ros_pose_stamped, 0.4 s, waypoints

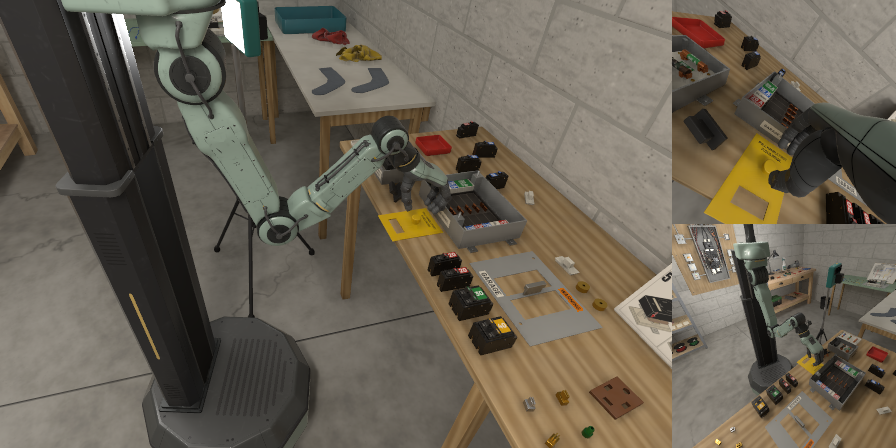R 581 143 71, 1 0 -100, 96 29 1, 41, tips 19 26 149, 27 86 150, 5 86 150, -16 86 146. Base. Camera 341 -741 735, 1 76 -65, 100 2 4
pose: {position: {x: 0.5808, y: 0.1430, z: 0.0713}, orientation: {x: 0.597, y: 0.802, z: 0.003, w: 0.003}}
gripper: {position: 0.0407}
thumb: {thumb_x: 0.0193, thumb_y: 0.0263, thumb_z: 0.1489}
index: {index_x: 0.0274, index_y: 0.0861, index_z: 0.1498}
middle: {middle_x: 0.0051, middle_y: 0.0860, middle_z: 0.1501}
ring: {ring_x: -0.0161, ring_y: 0.0862, ring_z: 0.1455}
base: {forward: 0.0000, left: 0.0000, turn_left: 0.000}

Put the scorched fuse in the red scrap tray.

pose: {position: {x: 0.5806, y: 0.1430, z: 0.1081}, orientation: {x: 0.597, y: 0.802, z: 0.001, w: 0.001}}
gripper: {position: 0.0408}
thumb: {thumb_x: 0.0194, thumb_y: 0.0265, thumb_z: 0.1489}
index: {index_x: 0.0273, index_y: 0.0857, index_z: 0.1498}
middle: {middle_x: 0.0051, middle_y: 0.0855, middle_z: 0.1501}
ring: {ring_x: -0.0160, ring_y: 0.0865, ring_z: 0.1455}
